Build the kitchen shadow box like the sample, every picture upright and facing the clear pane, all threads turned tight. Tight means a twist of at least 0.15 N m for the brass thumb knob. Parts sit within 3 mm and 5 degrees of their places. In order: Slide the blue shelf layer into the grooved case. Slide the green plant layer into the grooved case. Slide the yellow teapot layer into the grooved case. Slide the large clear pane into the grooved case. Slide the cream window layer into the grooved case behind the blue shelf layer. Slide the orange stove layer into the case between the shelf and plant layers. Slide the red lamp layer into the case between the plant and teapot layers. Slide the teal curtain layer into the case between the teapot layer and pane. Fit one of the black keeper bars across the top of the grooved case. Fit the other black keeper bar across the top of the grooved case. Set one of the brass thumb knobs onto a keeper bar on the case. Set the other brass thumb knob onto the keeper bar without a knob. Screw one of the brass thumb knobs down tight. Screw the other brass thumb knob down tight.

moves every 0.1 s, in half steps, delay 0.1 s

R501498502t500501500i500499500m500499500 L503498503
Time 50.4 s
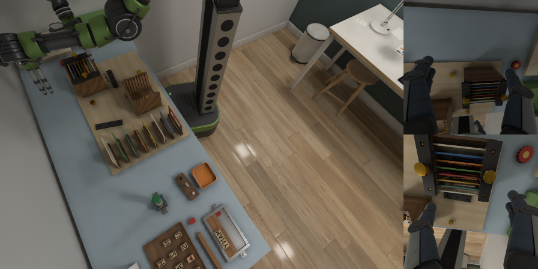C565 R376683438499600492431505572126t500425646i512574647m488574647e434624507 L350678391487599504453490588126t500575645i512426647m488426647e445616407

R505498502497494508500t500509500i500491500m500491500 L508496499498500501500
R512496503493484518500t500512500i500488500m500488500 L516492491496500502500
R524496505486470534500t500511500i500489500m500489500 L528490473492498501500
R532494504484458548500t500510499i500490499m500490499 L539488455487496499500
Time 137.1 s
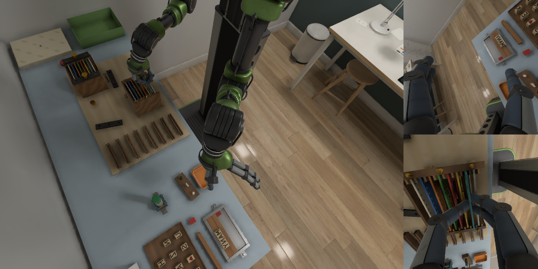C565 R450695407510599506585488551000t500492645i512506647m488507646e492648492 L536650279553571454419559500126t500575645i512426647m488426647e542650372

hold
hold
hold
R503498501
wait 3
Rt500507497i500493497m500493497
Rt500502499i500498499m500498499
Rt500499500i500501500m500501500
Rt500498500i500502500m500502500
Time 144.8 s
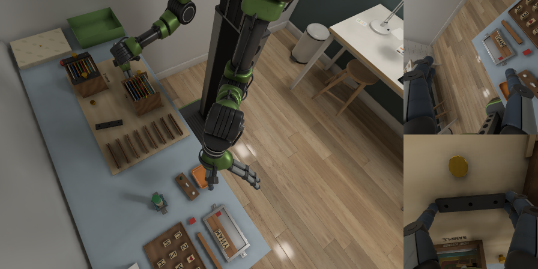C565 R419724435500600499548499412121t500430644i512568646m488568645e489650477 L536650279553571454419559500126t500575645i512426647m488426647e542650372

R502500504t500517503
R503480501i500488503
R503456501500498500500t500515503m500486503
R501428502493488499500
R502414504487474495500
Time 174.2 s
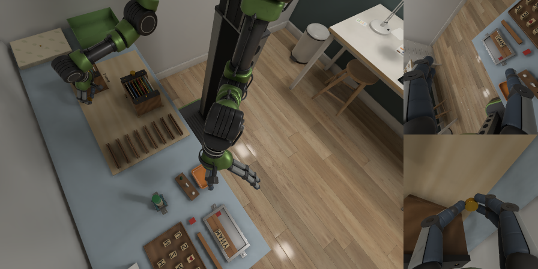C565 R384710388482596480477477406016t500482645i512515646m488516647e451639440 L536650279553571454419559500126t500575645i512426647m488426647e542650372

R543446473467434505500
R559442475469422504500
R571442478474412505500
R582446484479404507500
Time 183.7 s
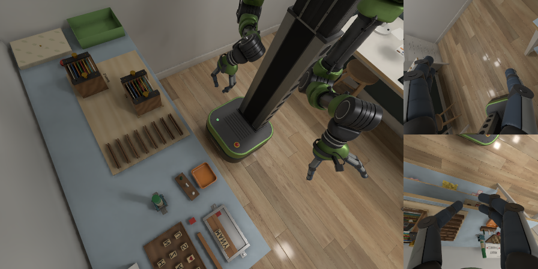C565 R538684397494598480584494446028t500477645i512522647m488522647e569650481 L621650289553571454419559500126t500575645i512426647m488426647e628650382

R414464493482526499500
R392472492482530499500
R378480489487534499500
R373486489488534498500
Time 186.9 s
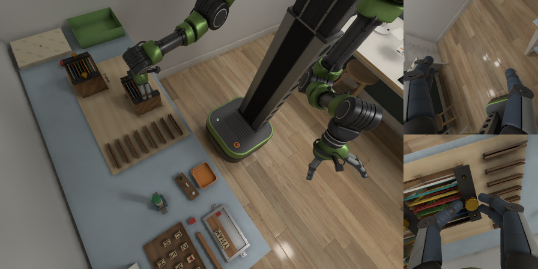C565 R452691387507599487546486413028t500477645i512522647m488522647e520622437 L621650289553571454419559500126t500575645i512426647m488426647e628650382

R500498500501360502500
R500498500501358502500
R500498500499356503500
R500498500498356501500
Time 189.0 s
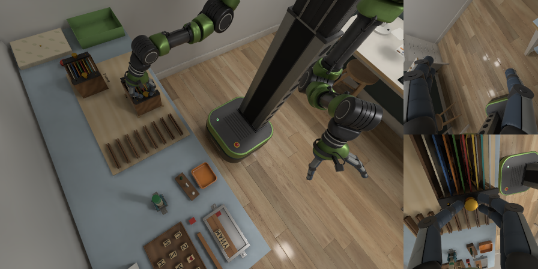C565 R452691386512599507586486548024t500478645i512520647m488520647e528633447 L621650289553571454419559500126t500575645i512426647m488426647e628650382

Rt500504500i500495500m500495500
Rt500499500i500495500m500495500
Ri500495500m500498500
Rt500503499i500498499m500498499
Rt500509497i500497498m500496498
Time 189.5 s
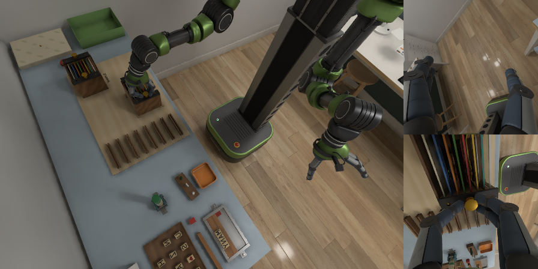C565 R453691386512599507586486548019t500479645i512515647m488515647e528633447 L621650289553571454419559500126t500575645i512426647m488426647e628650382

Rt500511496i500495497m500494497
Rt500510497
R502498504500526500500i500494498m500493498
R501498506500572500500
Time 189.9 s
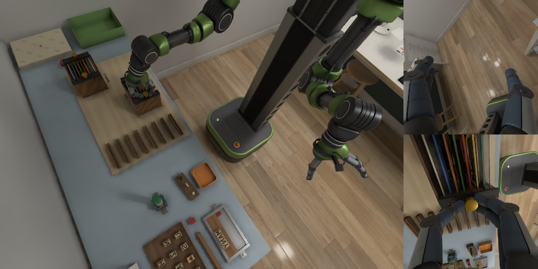C565 R452691386512599507586486548016t500482644i512515646m488515646e528633447 L621650289553571454419559500126t500575645i512426647m488426647e628650382

R501498506499614498500i500493498
R501498506500636500500t500509497m500492497
R501498506500644500500
R501498506501646502500t500510497
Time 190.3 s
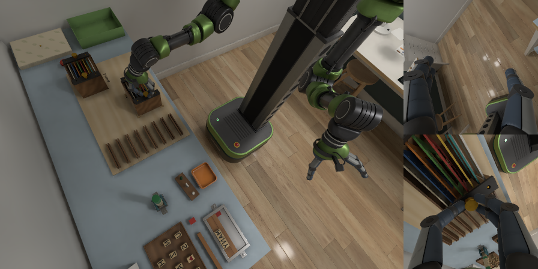C565 R453691387515599499599485495016t500482645i512515646m488515647e527631444 L621650289553571454419559500126t500575645i512426647m488426647e628650382

R502498506501646502500
R502498506503646501500
R504498505502646499500
R504498505500646500500
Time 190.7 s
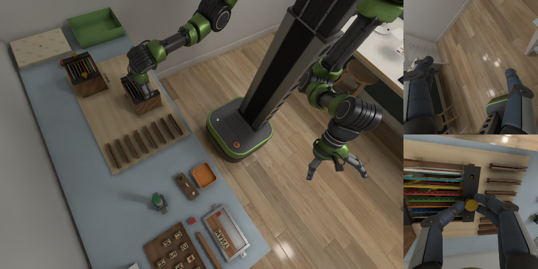C565 R453691387508599488558486420016t500482645i512515646m488515647e522625438 L621650289553571454419559500126t500575645i512426647m488426647e628650382

R506498504500646500500
R506498504500646500500
R505498502501646497500
R505498502501646497500
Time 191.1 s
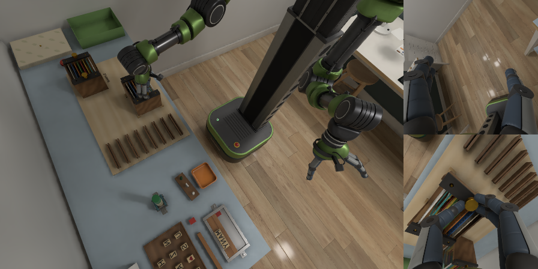C565 R453691387497599485486485402016t500482645i512515646m488515647e515617434 L621650289553571454419559500126t500575645i512426647m488426647e628650382

R504498500499644498500
R504498500500644500500
R504498498500646500500
R502498499499646498500
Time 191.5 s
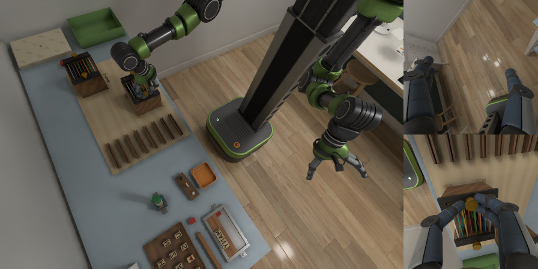C565 R453691387487599493415485449016t500482645i512515646m488515646e511614436 L621650289553571454419559500126t500575645i512426647m488426647e628650382

R502498499497646499500
R502498499497646499500
R499498498497646499500
R499498498499646498500
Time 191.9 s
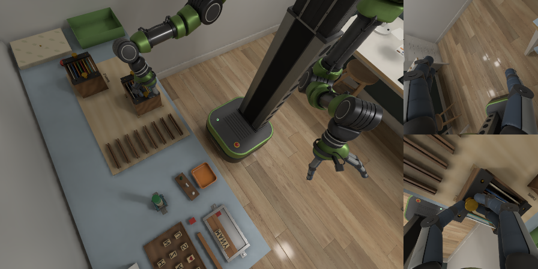C565 R453691386487599507411485543016t500482645i512515646m488515647e514621441 L621650289553571454419559500126t500575645i512426647m488426647e628650382

R498498501500646500500
R498498501500646500500
R499498503498646501500
R500500504498646501500
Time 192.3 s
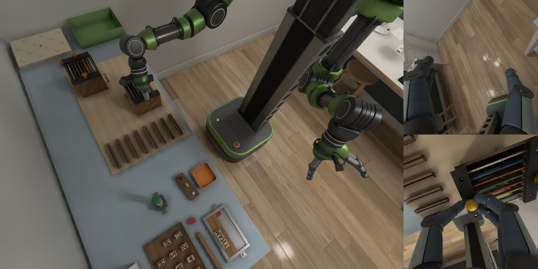C565 R453691386497599515478485596016t500482645i512515646m488515647e520628446 L621650289553571454419559500126t500575645i512426647m488426647e628650382

R500498504499618503500t500505499i500496499m500496499
R499498503499570503500t500501500i500500501m500500501
R501498502499530503500t500499500i500502500m500502500
Rt500498500
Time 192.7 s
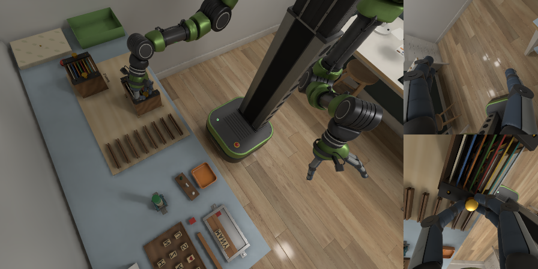C565 R453691386507599512547486587017t500481645i512515647m488516647e526632448 L621650289553571454419559500126t500575645i512426647m488426647e628650382

hold
hold
R503498501502474499500t500497500i500504500m500503500
R504498500502428499500t500499500m500504500
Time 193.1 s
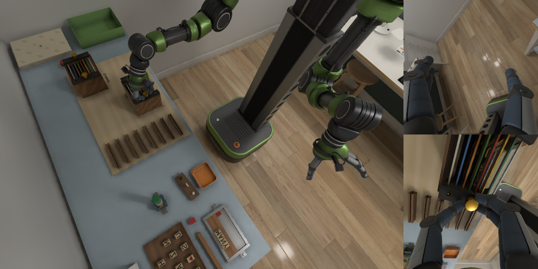C565 R453691386507599512551487585020t500480645i512517647m488517647e526633448 L621650289553571454419559500126t500575645i512426647m488426647e628650382

R504496500500388500500i500504500
R505498502500366500500t500499500m500503500
R504496500497360499500
R505498502497358499500i500501500
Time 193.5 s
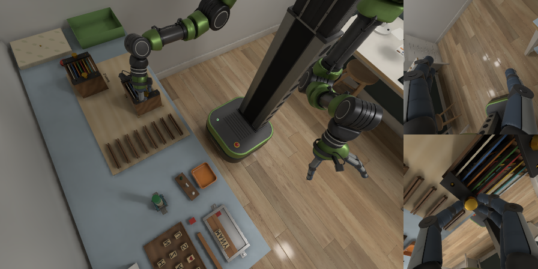C565 R453691386499599515498485599026t500478645i512521647m488521647e523630447 L621650289553571454419559500126t500575645i512426647m488426647e628650382

R503498503497360499500
R504498505499360498500
R504496505499360498500
R504496505499358498500
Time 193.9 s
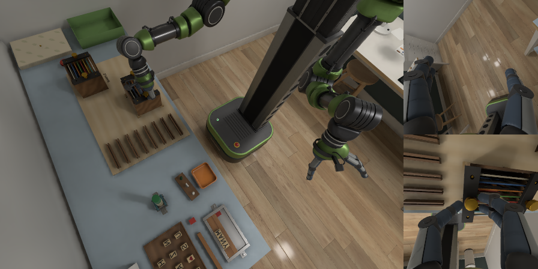C565 R453691386490599510431485571028t500477645i512522647m488522647e516624443 L621650289553571454419559500126t500575645i512426647m488426647e628650382

R504498505500358500500
R502498506500358500500
R502498506502360499500
R502496506502360499500
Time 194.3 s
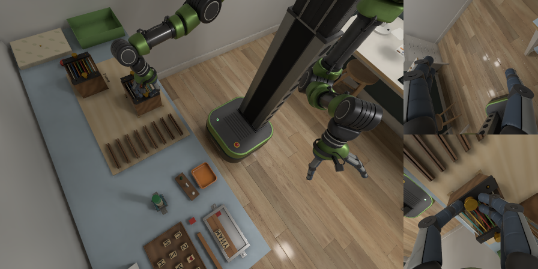C565 R453691387485599499401485494028t500477645i512522647m488522647e512616438 L621650289553571454419559500126t500575645i512426647m488426647e628650382

R501496506502360499500
R501496506502358499500
R500498504502358499500
R500498504502358499500
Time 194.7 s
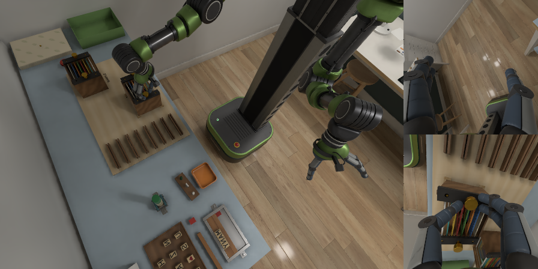C565 R453691387492599487449485416028t500477645i512522647m488522647e513615434 L621650289553571454419559500126t500575645i512426647m488426647e628650382

R499498503500358500500
R497498503501360502500
R499498503501360502500
R499498503501360502500
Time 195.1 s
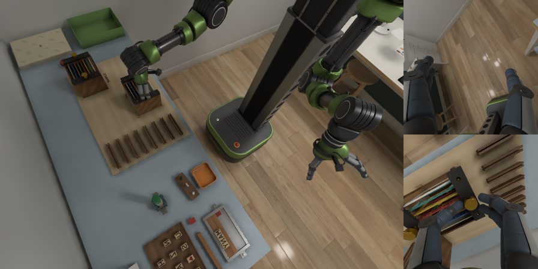C565 R452690387505599486531485406028t500477645i512522647m488522647e519621436 L621650289553571454419559500126t500575645i512426647m488426647e628650382

R500500500501358502500
R500500500501358502500
R500500500501360502500
R500500500499360503500
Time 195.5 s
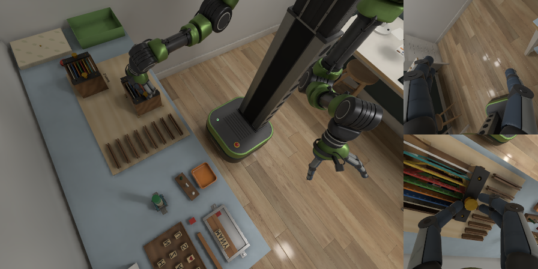C565 R453691387514599495591485462028t500477645i512522647m488522647e525629441 L621650289553571454419559500126t500575645i512426647m488426647e628650382

R500500500499386503500
R499500503499430503500
hold
hold
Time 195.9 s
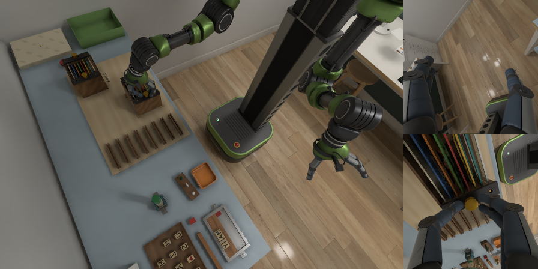C565 R452691386513599504594486530028t500477645i512522647m488522647e527632446 L621650289553571454419559500126t500575645i512426647m488426647e628650382

hold
hold
Rt500505500i500495500m500494500
hold
Rt500505500i500495500
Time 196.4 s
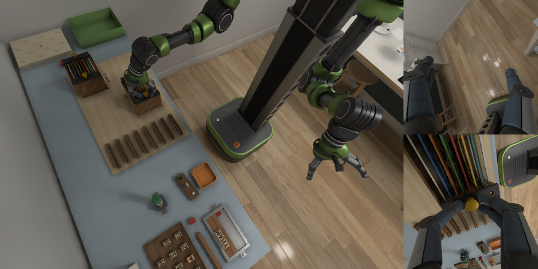C565 R452691387513599505593486533026t500478645i512521647m488521647e528633446 L621650289553571454419559500126t500575645i512426647m488426647e628650382

Rt500505500i500495500m500494500
Rt500499500i500495500m500499500
Rt500499500i500498500
Rt500505498i500497499m500496498
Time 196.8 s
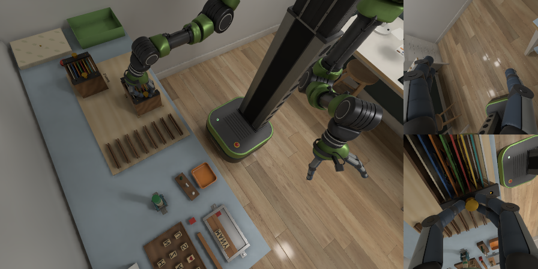C565 R452691387513599505593486533018t500481646i512516647m488517647e528633446 L621650289553571454419559500126t500575645i512426647m488426647e628650382

Rt500510497i500495498m500493498
Rm500493498
Ri500495498
R502498504500526500500
R502498506499574498500
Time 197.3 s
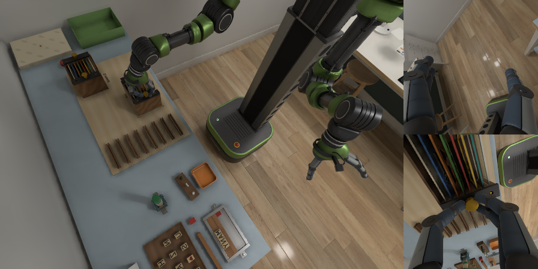C565 R452691387513599505594486532016t500483645i512515647m488516647e527633446 L621650289553571454419559500126t500575645i512426647m488426647e628650382

R502498506499616498500
R502498506500638500500
R502498506503644501500t500510496i500494497m500492497
R502498506503646501500t500511496i500493497m500491497
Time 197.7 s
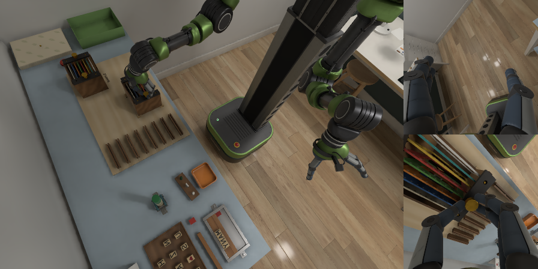C565 R452691387514599495593485467016t500482645i512515647m488516647e526630443 L621650289553571454419559500126t500575645i512426647m488426647e628650382

R504498505502646499500
R504498505500646500500i500492497
R506498504502646499500
R506498504502646499500
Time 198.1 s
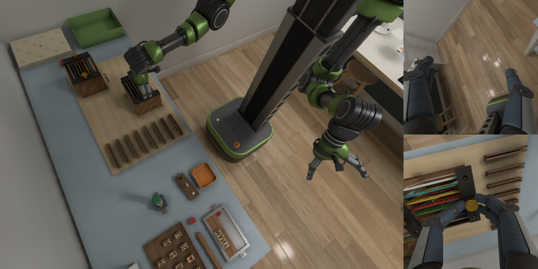C565 R453691387506599486543485411016t500483645i512515646m488516647e520623437 L621650289552571454419559500126t500575645i512426647m488426647e628650382

R505498502502646499500
R505498502501646497500
R505498502499646498500
R505498502499646498500
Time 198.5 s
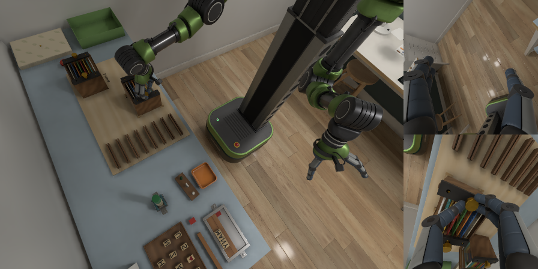C565 R453691387492599488449485415016t500483645i512515646m488516647e514615434 L621650289553571454419559500126t500575645i512426647m488426647e628650382

R504498500499646498500
R504498500498646496500
R502498499497646499500
R502498499497646499500
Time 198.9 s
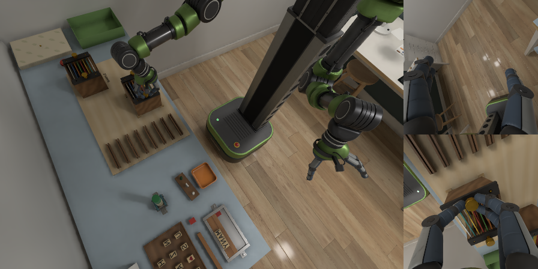C565 R453691386485599499402485485015t500483645i512515646m488516647e511615436 L621650289553571454419559500126t500575645i512426647m488426647e628650382

R500498500497648499500
R500498500497648499500
R498498501496648500500
R498498501496646502500
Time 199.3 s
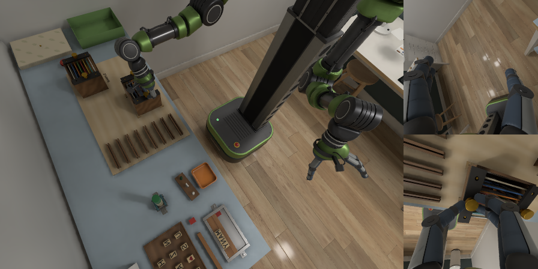C565 R453691386490599511427485567015t500483645i512515646m488516647e515622442 L621650289553571454419559500126t500575645i512426647m488426647e628650382

R496498502496646502500
R496498502498646501500
R497498503498646501500
R498498505499646503500
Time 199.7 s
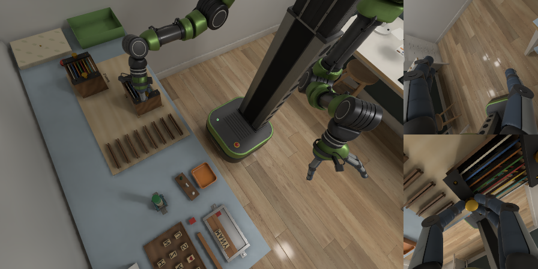C565 R453691386502599515505485599015t500483645i512515646m488516647e522629447 L621650289553571454419559500126t500575645i512426647m488426647e628650382

R498498505497620503500t500505498i500496499m500496498
R499498503498572505500t500501500i500501500m500501500
Rt500499500i500502500m500502500
R501498502499508503500t500498500i500503500m500502500
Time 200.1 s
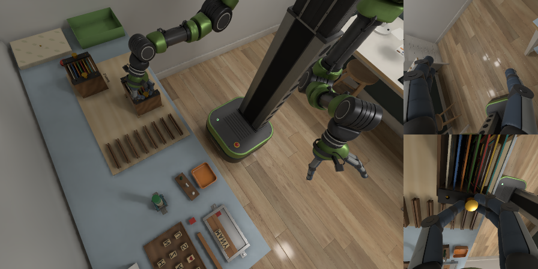C565 R453691386510599511563486576018t500481646i512515646m488516647e526633448 L621650289553571454419559500126t500575645i512426647m488426647e628650382

hold
Rm500501500
R501498502500474500500t500497500i500503500m500504500
R503498501502428499500i500503500
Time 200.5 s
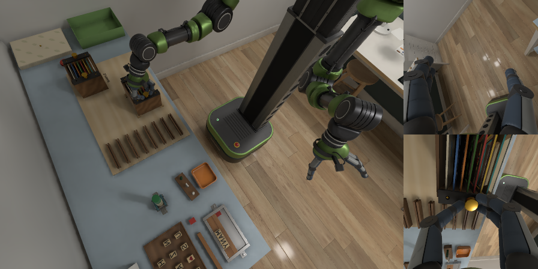C565 R453691386509599510564486576021t500479645i512518646m488518647e527633448 L621650289553571454419559500126t500575645i512426647m488426647e628650382

R504496498500386500500
R504496500500362500500i500502500m500502500
R504496500497356499500
R504498500497354499500
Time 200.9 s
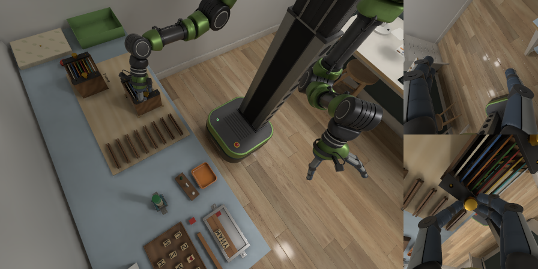C565 R453691386501599515503485599027t500477646i512521646m488522647e524631448 L621650289553571454419559500126t500575645i512426647m488426647e628650382

R505498502497354499500i500501500
R503498503497354499500
R503496503497354499500
R504496505499354498500
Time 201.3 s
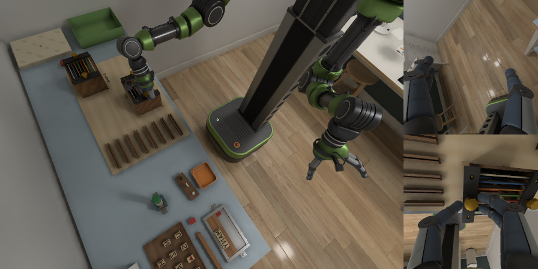C565 R453691386489599509425485565028t500477646i512522646m488522647e517625444 L621650289553571454419559500126t500575645i512426647m488426647e628650382

R504498505500356500500
R503498507500356500500
R503498507500356500500
R502496506501354497500
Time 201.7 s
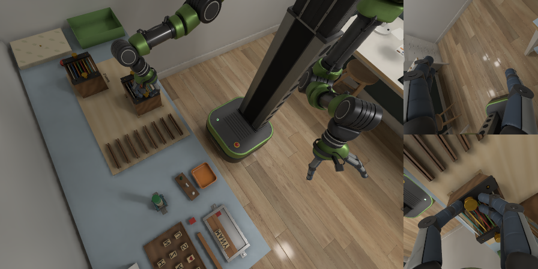C565 R453691387485599497403485483028t500477646i512522646m488522647e512617438 L621650289553571454419559500126t500575645i512426647m488426647e628650382

R502496506502354499500
R500496504502354499500
R501498506502354499500
R498498505502354499500
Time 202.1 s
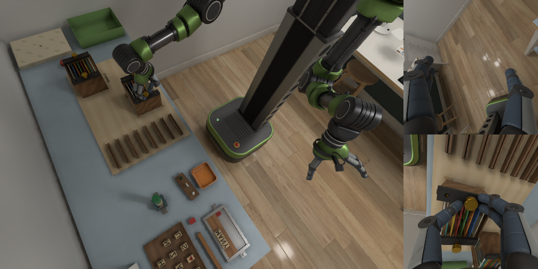C565 R453691387492599488442485420028t500477646i512522646m488522647e513614434 L621650289553571454419559500126t500575645i512426647m488426647e628650382

R500498504500354500500
R499498503501354502500
R499498503501354502500
R498498501501354502500
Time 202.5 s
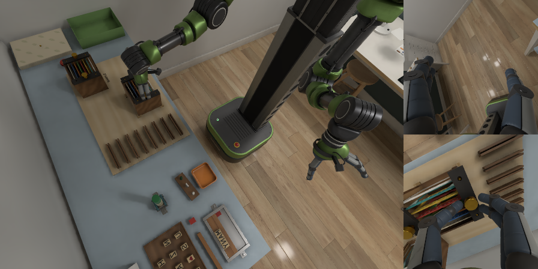C565 R453691387506599486536485408028t500477646i512522646m488522647e519621436 L621650289553571454419559500126t500575645i512426647m488426647e628650382

R498498501501354502500
R498498501501356502500
R500500500501356502500
R503502501499356503500
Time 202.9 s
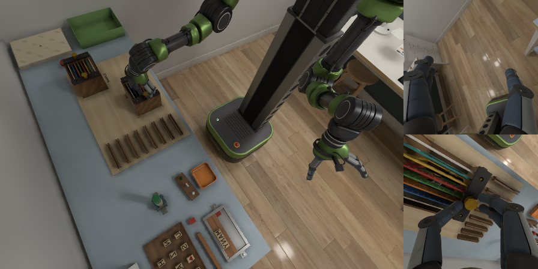C565 R452691387514599494590485460028t500477646i512522646m488522647e525628441 L621650289553571454419559500126t500575645i512426647m488426647e628650382

R501500502499382503500
R499500503499428503500
hold
hold
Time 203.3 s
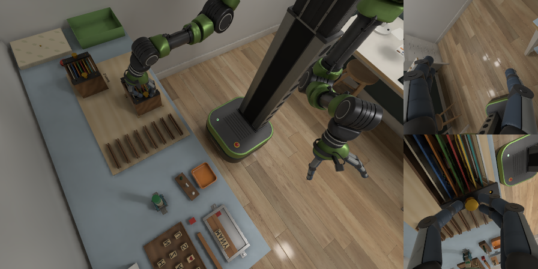C565 R452691387513599505594486531028t500477646i512522646m488522647e527632446 L621650289553571454419559500126t500575645i512426647m488426647e628650382

hold
hold
Rt500505500i500495500m500494500
hold
Rt500505500m500494500
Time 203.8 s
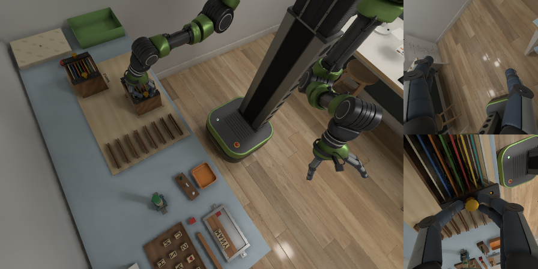C565 R452691387513599505593486533024t500479646i512520646m488520647e527633446 L621650289553571454419559500126t500575645i512426647m488426647e628650382

Rt500505500i500495500m500494500
Rt500501500i500495500m500499499
Ri500495500m500499499
Rt500505498i500498499m500495498
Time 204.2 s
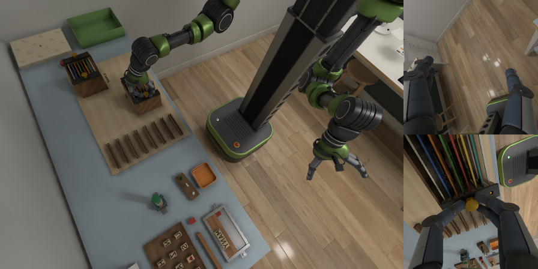C565 R452691387513599505593486533018t500481646i512516647m488517647e527632446 L621650289553571454419559500126t500575645i512426647m488426647e628650382

Rt500509497i500496498m500492498
Rt500510497
Rt500509497i500495498
R502498504500526500500t500508497
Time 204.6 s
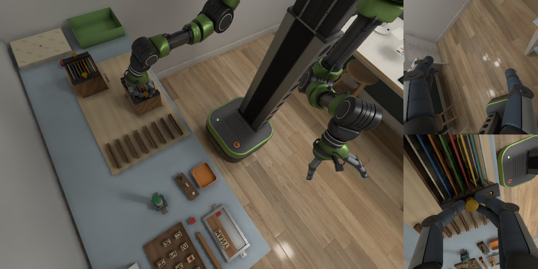C565 R452691387513599505594486533016t500483645i512516647m488516647e527632446 L621650289553571454419559500126t500575645i512426647m488426647e628650382

R502498504499572498500
R502498506499614498500
R502498506500638500500
R502498506501646502500t500510496i500494498m500492497
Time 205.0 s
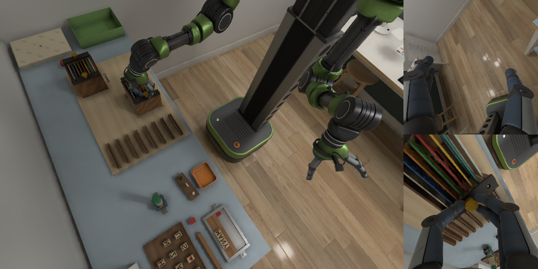C565 R452691387515599498598485488016t500482645i512515646m488516647e527631444 L621650289553571454419559500126t500575645i512426647m488426647e628650382

R503498507503646501500t500511496m500491497
R504498505503646501500t500511496i500493498
R504498505502646499500i500493497
R506498504502646499500
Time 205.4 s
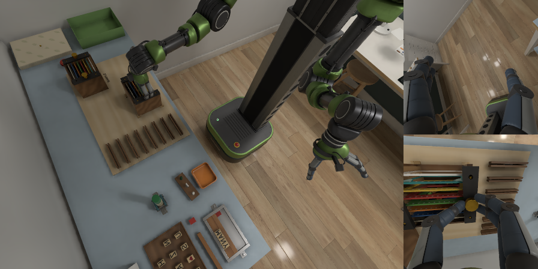C565 R453691387509599488562485423016t500483645i512515646m488516647e522625439 L621650289553571454419559500126t500575645i512426647m488426647e628650382

R506498504502646499500
R505498502502646499500
R505498502501646497500
R505498502499646498500
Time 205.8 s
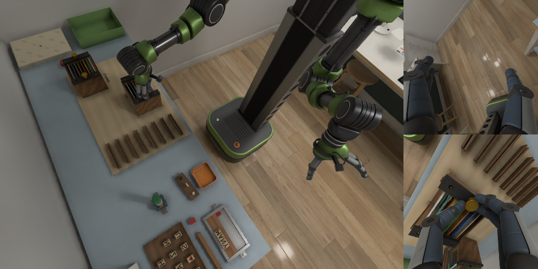C565 R453691387495599486469485406016t500483645i512515646m488516647e515617434 L621650289553571454419559500126t500575645i512426647m488426647e628650382

R504498500499646498500
R504498500499646498500
R504498498499646498500
R502498499499646498500
